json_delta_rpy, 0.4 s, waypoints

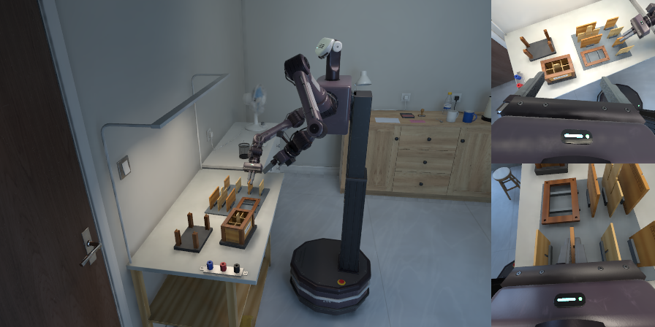R 494 124 78, 2 75 -67, 100 -3 0, 6. L 269 512 376, 65 -21 -73, -38 -92 -8, 110. Base. Camera -37 1941 1055, 27 -87 -41, -96 -27 -4

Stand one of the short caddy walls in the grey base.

{"right": {"position": {"x": -0.3, "y": -0.1, "z": 146.8}, "grip": 0.00}, "left": {"position": {"x": -0.2, "y": -0.3, "z": 0.3}, "rotation": {"roll": 0.1, "pitch": -0.1, "yaw": 0.0}}}
